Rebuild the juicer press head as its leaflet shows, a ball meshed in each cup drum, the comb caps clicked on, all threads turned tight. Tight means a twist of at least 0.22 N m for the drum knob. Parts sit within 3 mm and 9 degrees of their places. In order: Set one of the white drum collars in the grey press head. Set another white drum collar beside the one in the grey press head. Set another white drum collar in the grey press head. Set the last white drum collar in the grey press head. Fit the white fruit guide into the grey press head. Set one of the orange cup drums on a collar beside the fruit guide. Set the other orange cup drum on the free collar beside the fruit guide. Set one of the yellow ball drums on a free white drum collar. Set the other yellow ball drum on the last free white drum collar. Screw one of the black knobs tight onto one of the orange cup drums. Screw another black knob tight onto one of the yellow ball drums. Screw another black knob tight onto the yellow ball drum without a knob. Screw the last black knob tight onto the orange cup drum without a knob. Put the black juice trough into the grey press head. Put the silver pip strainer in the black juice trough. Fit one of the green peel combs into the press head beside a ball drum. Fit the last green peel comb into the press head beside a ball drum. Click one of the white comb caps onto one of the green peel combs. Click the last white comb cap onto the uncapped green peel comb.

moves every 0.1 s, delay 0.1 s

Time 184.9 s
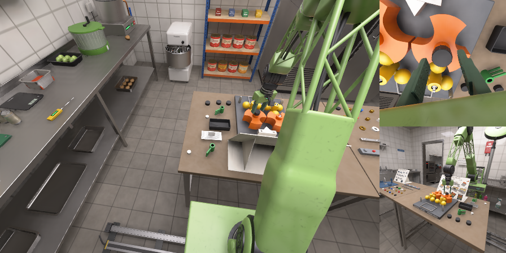C550 R600665420500600500405500468052e583501364

R474498521499469500500
R470506523500465500500
R470508523500465500500
R470509523500465500500
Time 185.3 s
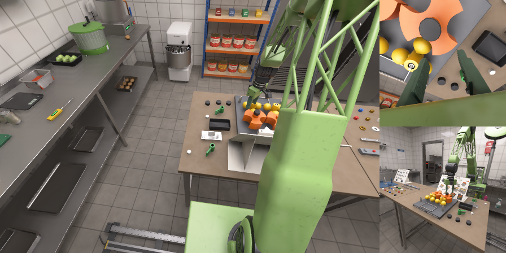C550 R589661429500600500428500431052e576502366

R470510524500465500500
R470510522500465501500
R471510523500465501500
R471511523501465500500
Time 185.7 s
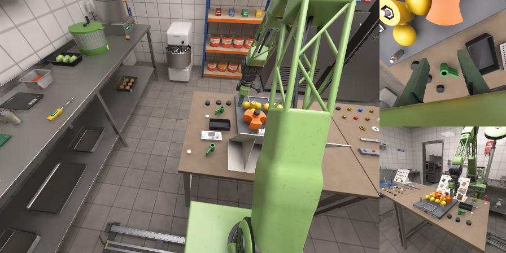C550 R577665438500600500472500404052e568507374

R470511523501465500500
R470512523500465500500
R471512523500465500500
R471513523500465500500
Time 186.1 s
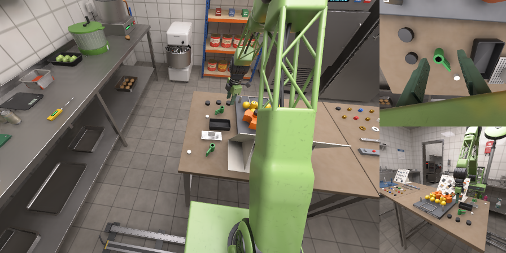C550 R564670448500600500524500403052e560513381

R470512523500465501500
R470513523500465501500
R471512523501465500500
R471513522501465500500
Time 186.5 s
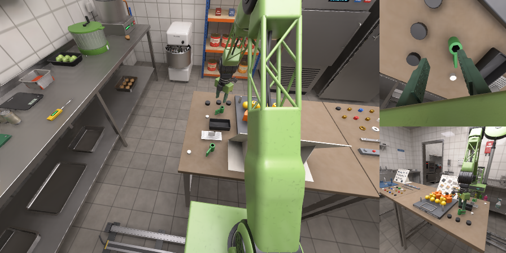C550 R551676458500600499569500428052e552521388

R471513522500466500500
R474512521500469500500
R477510518500473500500
R484508513500480501500
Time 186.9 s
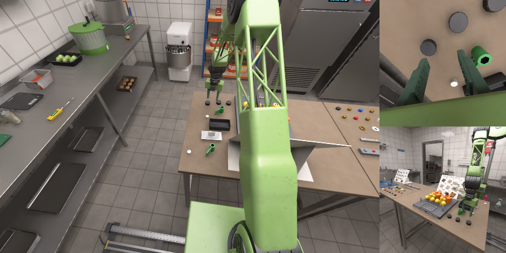C550 R539681468500600499595500470052e544528395

R489505508501488501500
R495502504501494500500
hold
hold
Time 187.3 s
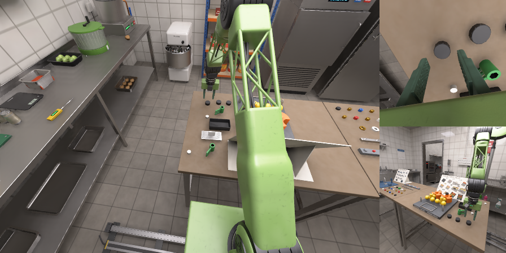C550 R534683472500600500600500491052e541532397

hold
hold
R500502500
R500508500
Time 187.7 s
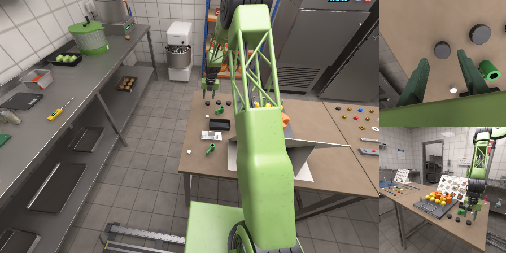C550 R534683472500600500600500491052e541532397

R500516499
R500523499
R500524499
R500521500
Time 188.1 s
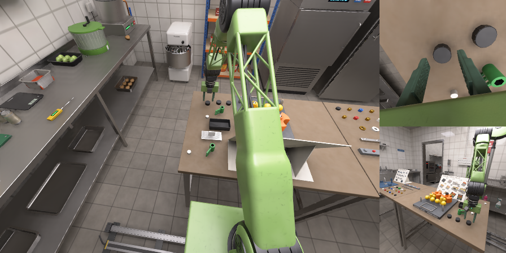C550 R534690471500600500600500491052e541536400

R500516500
R500509500
hold
hold
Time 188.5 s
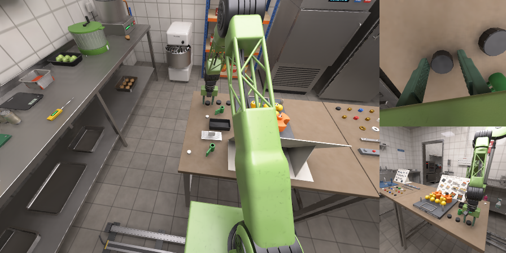C550 R534697471500600500600500491052e540540403

hold
R500500500500500500460
R500500500500500500460
R500500500500500500460
